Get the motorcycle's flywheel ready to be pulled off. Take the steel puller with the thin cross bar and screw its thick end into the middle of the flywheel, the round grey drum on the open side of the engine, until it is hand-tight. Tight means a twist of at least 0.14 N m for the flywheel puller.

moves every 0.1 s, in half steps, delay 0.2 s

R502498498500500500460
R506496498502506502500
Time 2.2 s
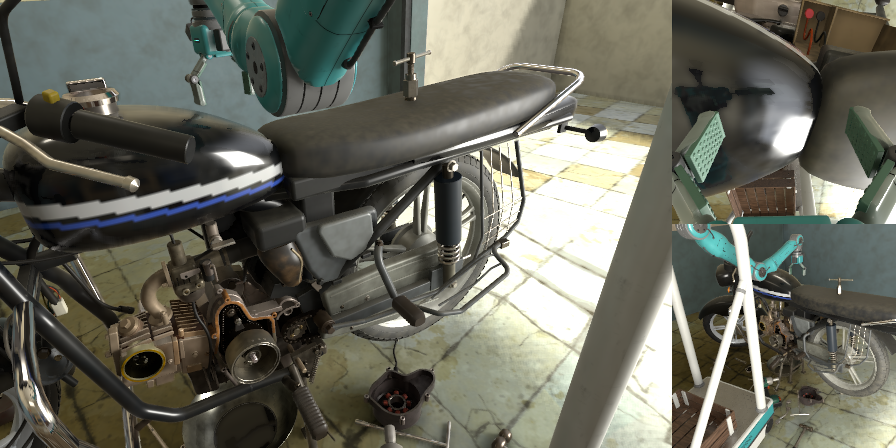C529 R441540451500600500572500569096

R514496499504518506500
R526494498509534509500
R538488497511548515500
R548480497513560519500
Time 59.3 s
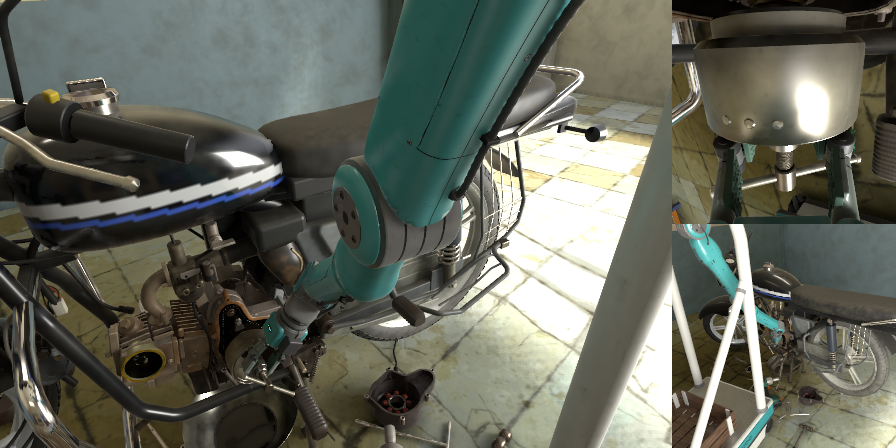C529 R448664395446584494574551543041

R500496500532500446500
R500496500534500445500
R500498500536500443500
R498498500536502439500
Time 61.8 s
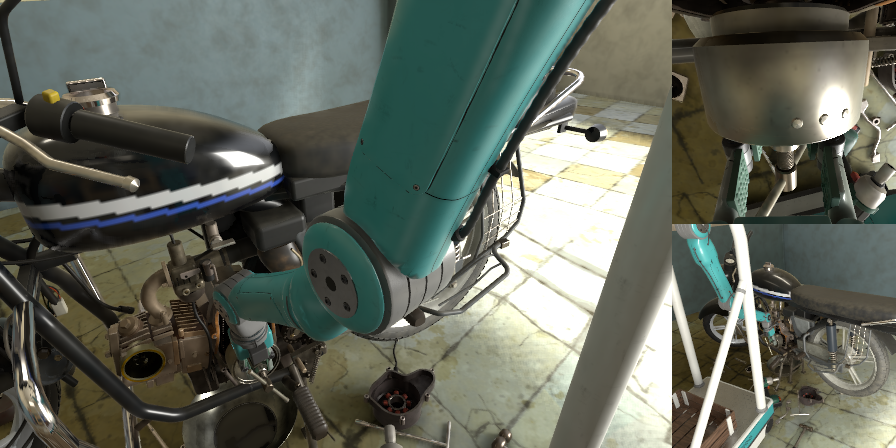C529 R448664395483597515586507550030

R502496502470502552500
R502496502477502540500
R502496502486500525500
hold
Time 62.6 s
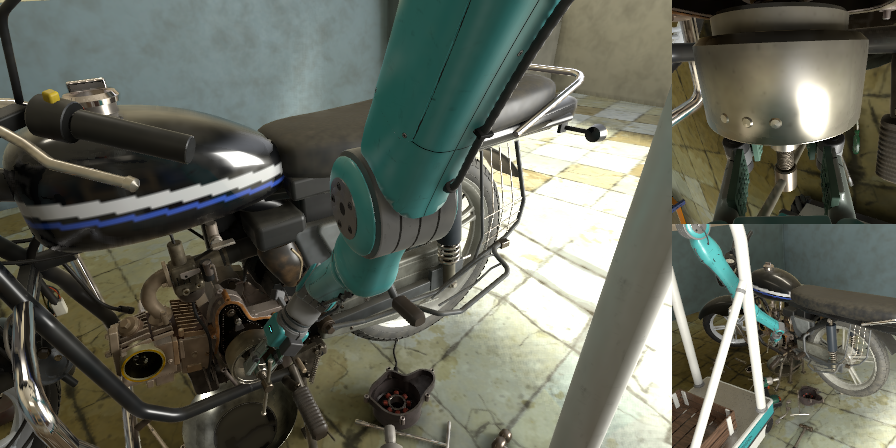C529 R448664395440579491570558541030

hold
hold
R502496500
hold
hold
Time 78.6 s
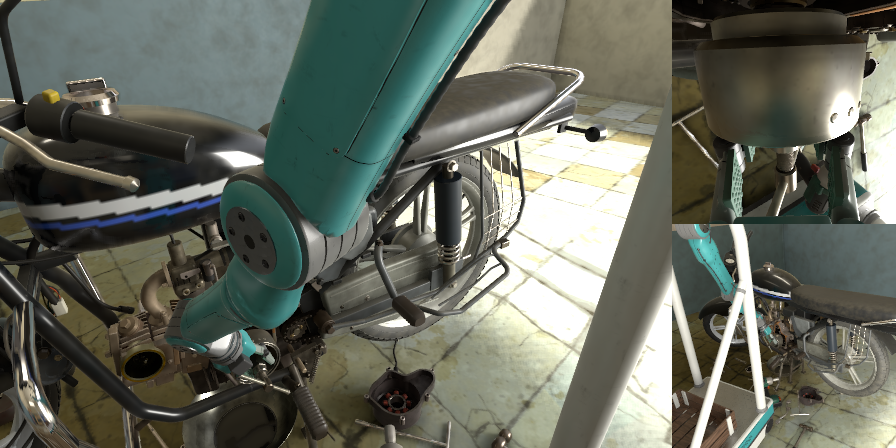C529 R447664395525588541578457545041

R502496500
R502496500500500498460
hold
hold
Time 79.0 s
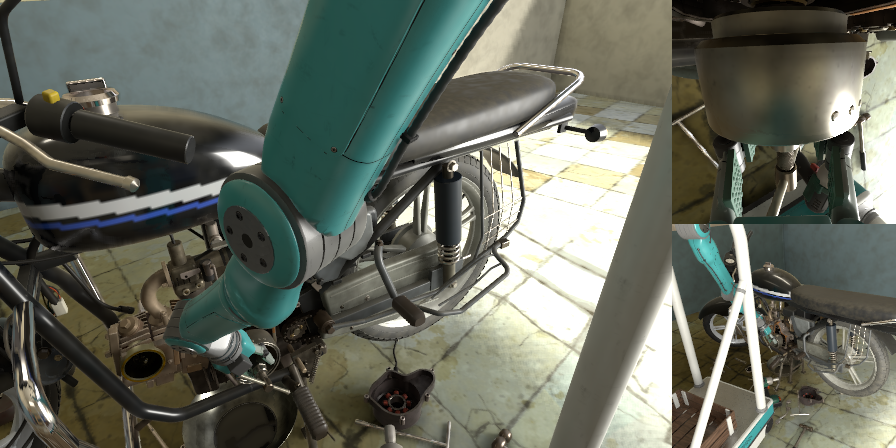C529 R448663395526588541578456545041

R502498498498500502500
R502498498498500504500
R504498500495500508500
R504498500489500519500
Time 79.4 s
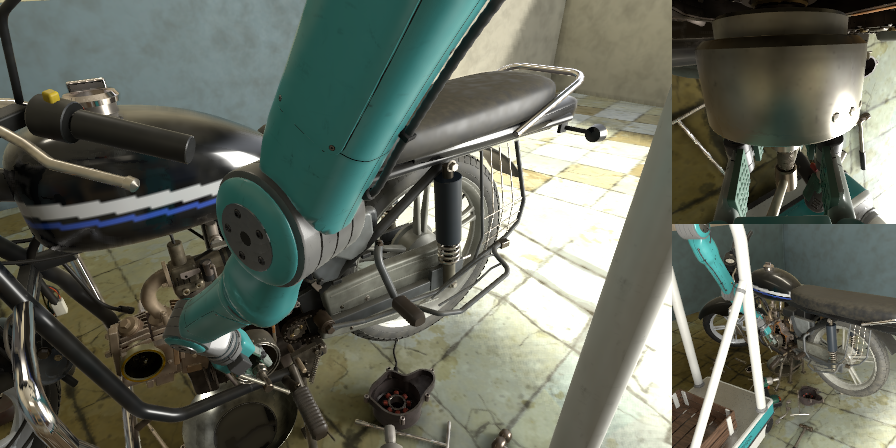C529 R447663395525588540578457545029

R504498498478500536500
R504498498471500550500
R506500500468500554500
R506500498468502554500
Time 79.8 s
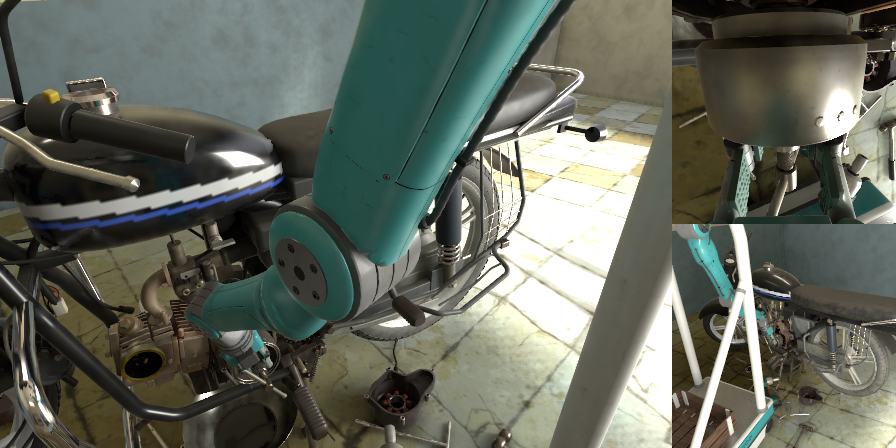C529 R448663395501596526586486550029

R504498498468502554500
R504500498468502554500
R504500498470502552500
R502498498477502542500
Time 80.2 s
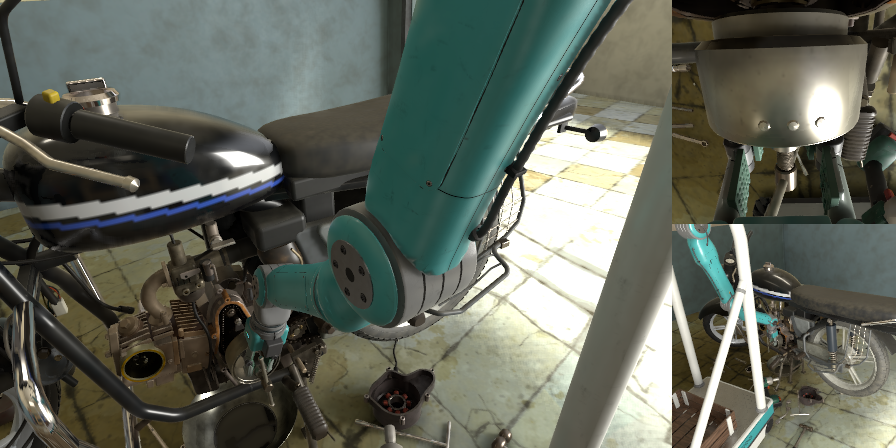C529 R448663395460592502581534547029

R502498498484502529500
R502496498491500517500
hold
R502496498498500502500
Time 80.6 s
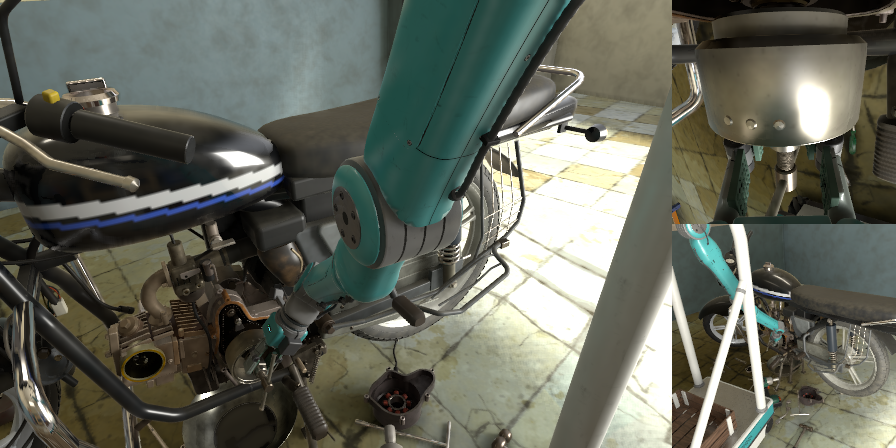C529 R448664396440579492570558541029

hold
hold
R502496498500500500512
R502496498500500498500
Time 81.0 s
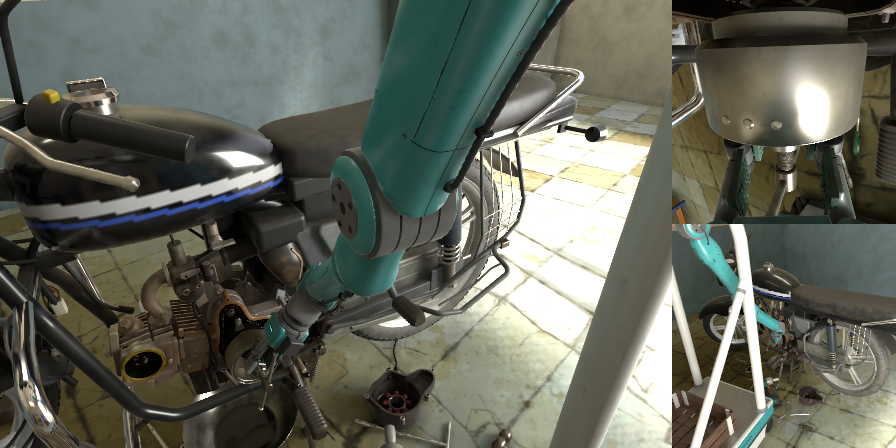C529 R448664396439579492570558541029

R502496498502500496500
R502498498507500487500
R502498498516500471500
R500498498525500456500
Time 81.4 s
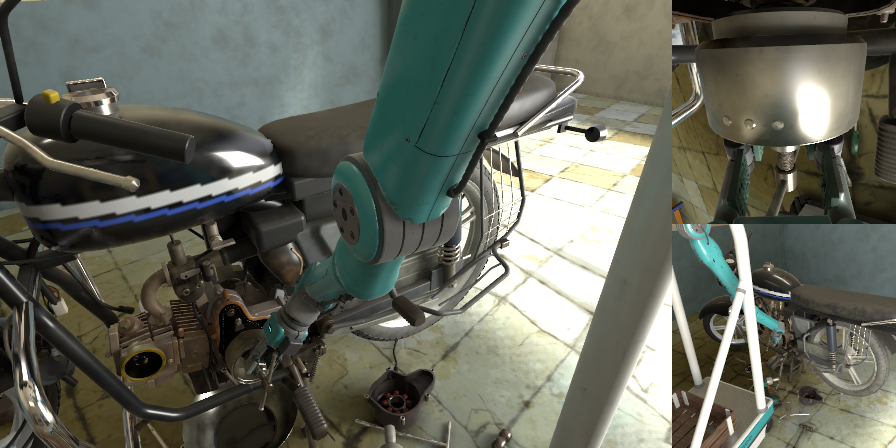C529 R448664395443582493573554542037

R500496498530500448500
R500496500532500446500
R500498500534500443500
R498498500536500441500
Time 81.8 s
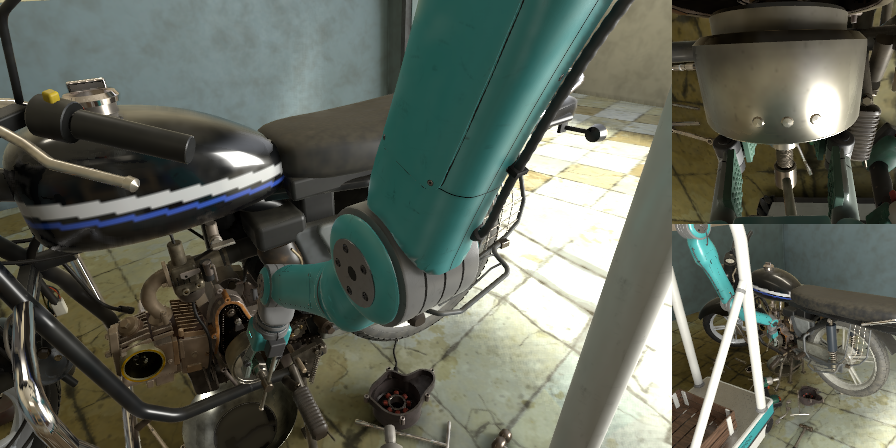C529 R448664395477597512586514549041

R498498500536500439500
R500496500529500450500
R500494500522500464500
R502496498513502479500
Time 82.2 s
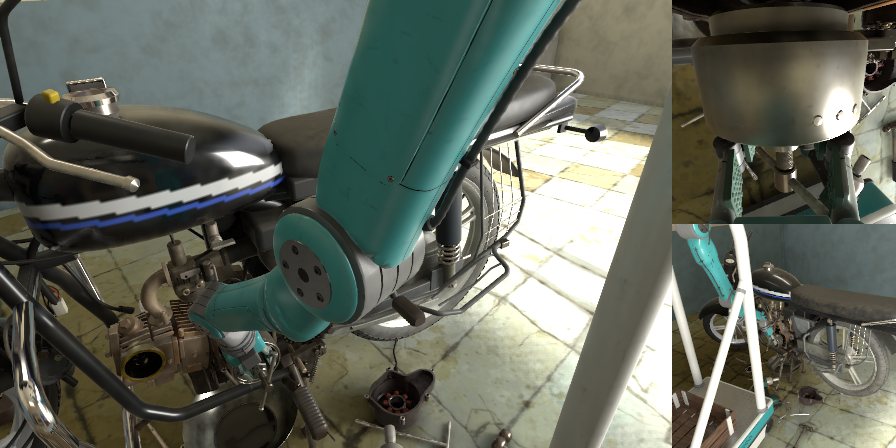C529 R448664395517592536582466547041

hold
hold
hold
R500498500498500500460
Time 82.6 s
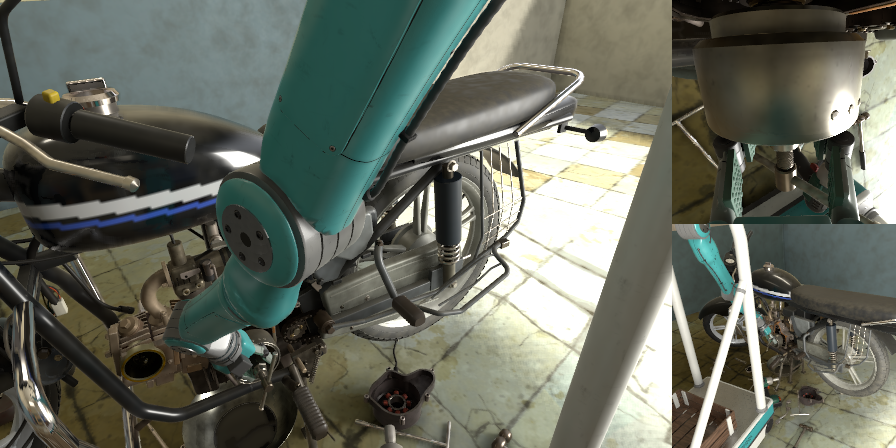C529 R448663395526587541578456544041

hold
R502496500500500502500
R502496498498500504500
R502498498497500508500
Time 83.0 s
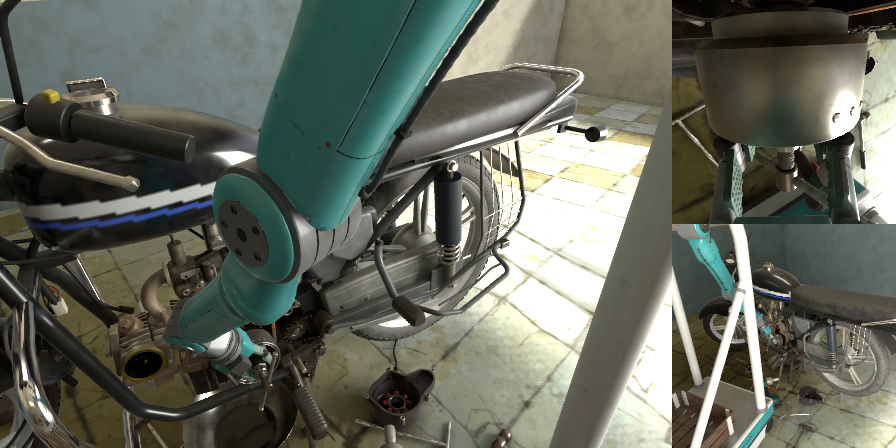C529 R447663395525588540579457545040

R500498500491500515500
R502498500480500531500
R504498500471500550500
R504498502468500556500
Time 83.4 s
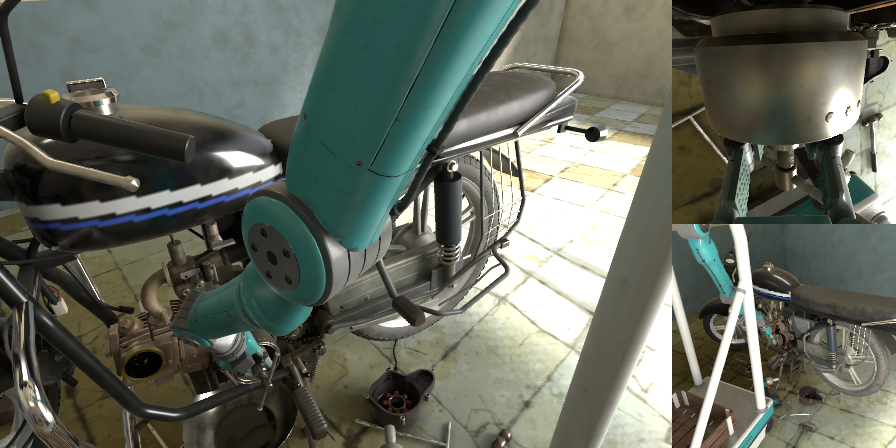C529 R448663395513594533583472548029

R504498500468500556500
R502498500470502556500
R502498500470502554500
R502498500470502554500
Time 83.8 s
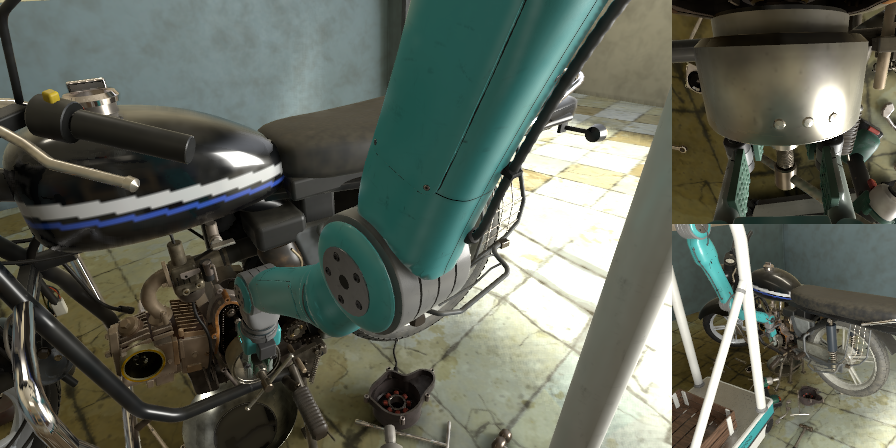C529 R448663395471595508584522549029

R502498500475502544500
R502498500482502529500
R500496500491502517500
hold
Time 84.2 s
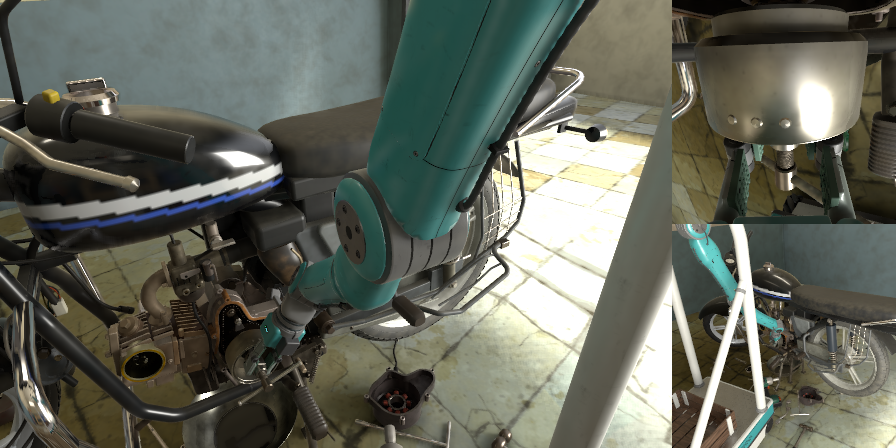C529 R448664395441581492572556542029

R500496500
hold
R500496500500500502512
hold
R502496500500500500500
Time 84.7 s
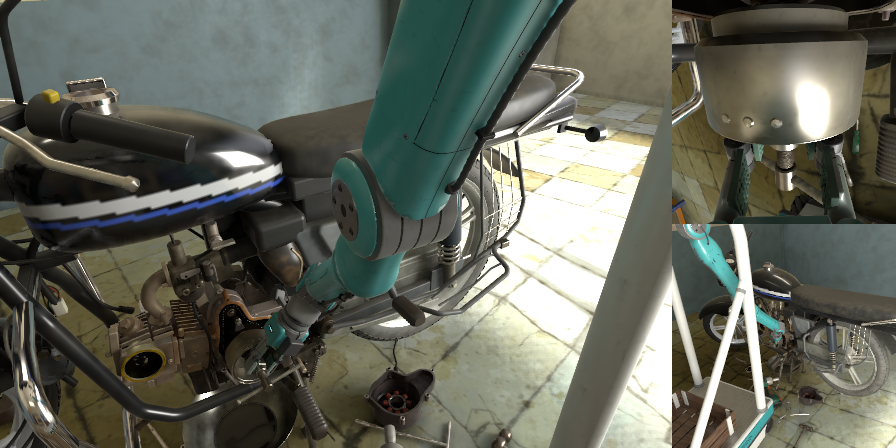C529 R448664395440579491570558541029

R500496500502500496500
R500496500505500492500
R502498498514500477500
R502498498523500458500
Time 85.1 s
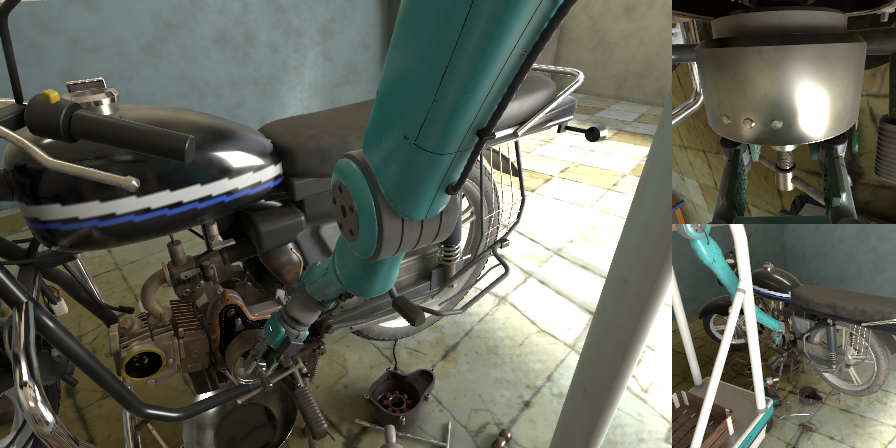C529 R448663395441581492572556541041

R500498496529500450500
R498498498532500448500
R498498500534502445500
R500496500534502443500
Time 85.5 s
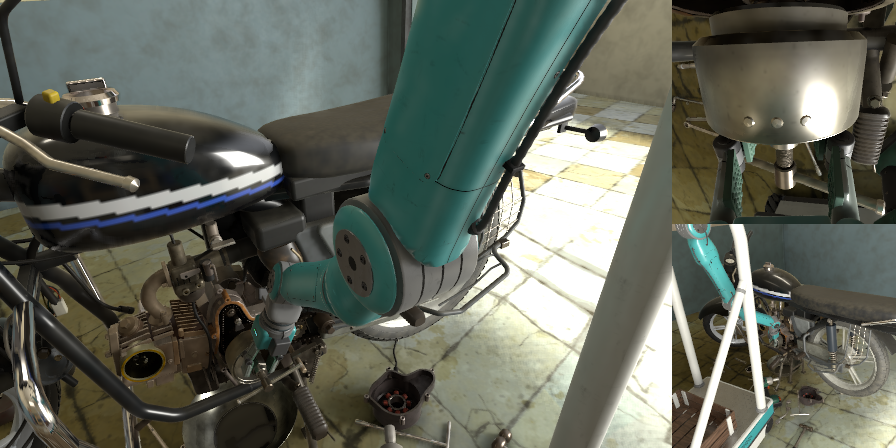C529 R448664395469595507584523549041

R500496500536500439500
R500498500532500444500
R498496502525500458500
R500494500514500475500
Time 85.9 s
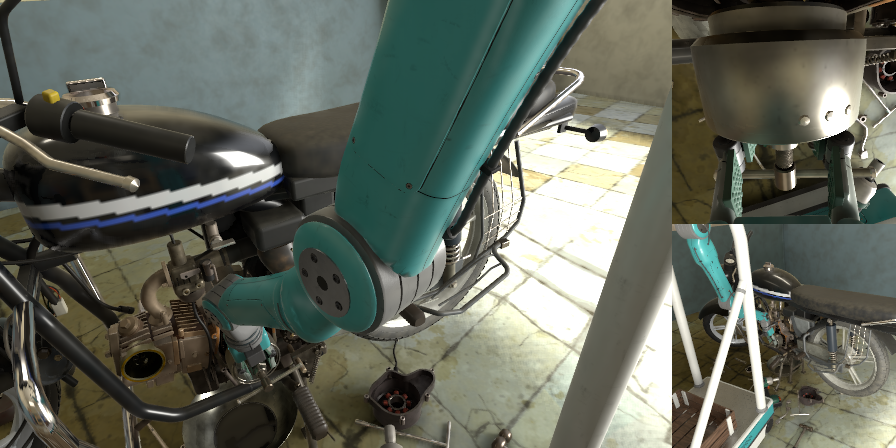C529 R448664395512594533583473548041

hold
hold
hold
hold
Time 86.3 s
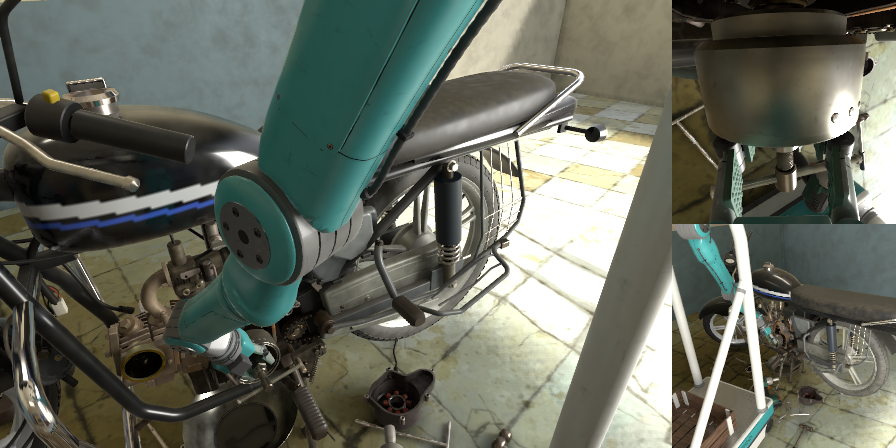C529 R447663395526587541578456545041

R502498498500500500460
hold
R502496500500500502500
R502496500498500504500
R502498500496500506500
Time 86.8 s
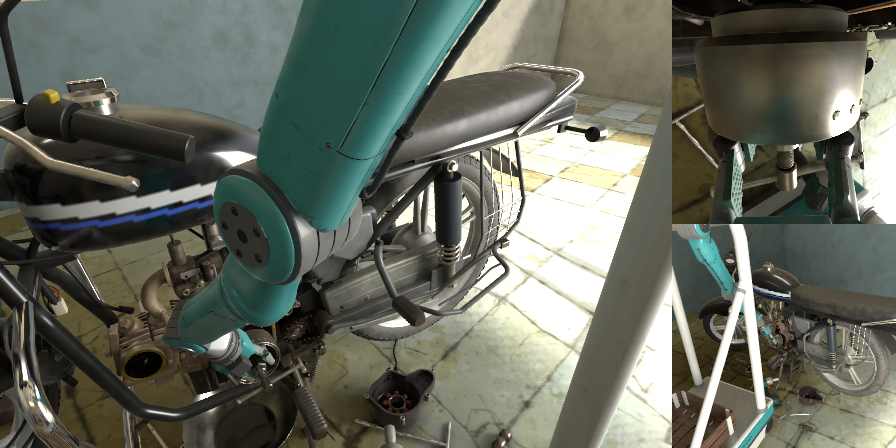C529 R447663395526588541578456545041

R500498500491500515500
R502498500480500531500
R504498500473500548500
R504498502470500556500
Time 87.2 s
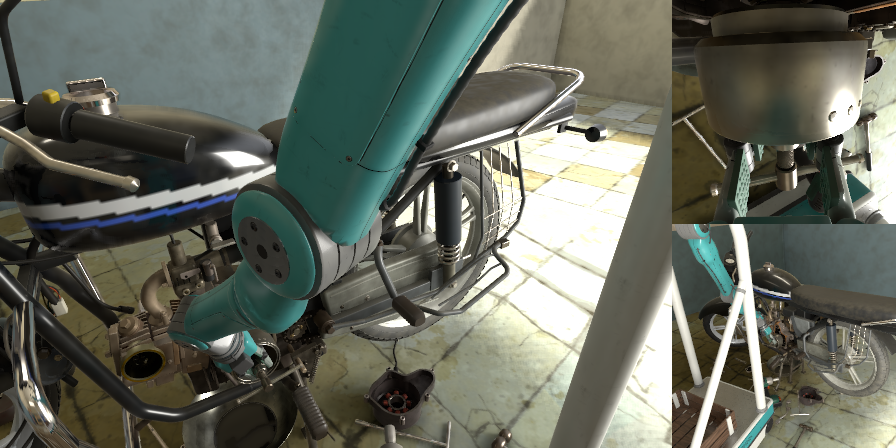C529 R448663395518592535582466547029

R504498500468500556500
R504498500468502554500
R502498500470502554500
R502498500470502554500
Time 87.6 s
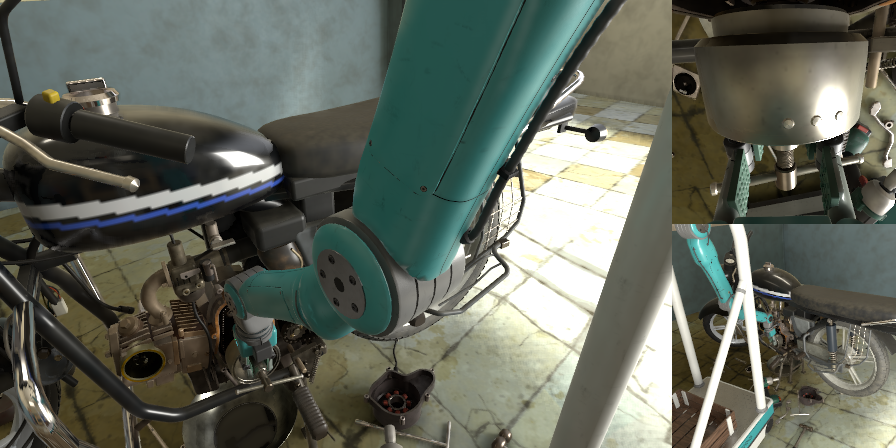C529 R448663395477597512586514550029

R502498500475502546500
R502498500482502531500
R500496500489500517500
R500496500494500506500
